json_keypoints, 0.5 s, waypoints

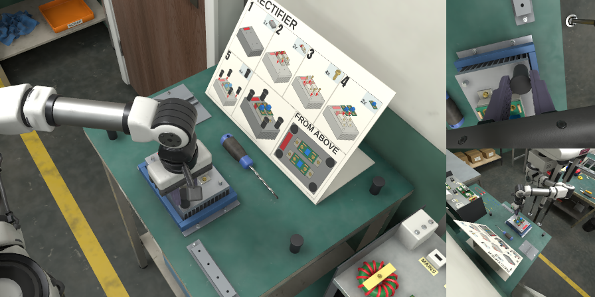R 541 195 97, 0 0 -100, -98 -21 0, 25. Base. Camera 429 -288 906, 23 55 -80, 93 -38 0
{"arm": {"points": [541.0, 194.3, 217.5, 563.2, 199.3, 97.6, 519.3, 189.8, 97.4]}, "base": [0.0, 0.0, 0.000]}

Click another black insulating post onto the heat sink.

{"arm": {"points": [541.3, 194.4, 221.6, 569.1, 200.7, 101.6, 513.5, 188.5, 101.6]}, "base": [-0.1, -0.1, 0.000]}
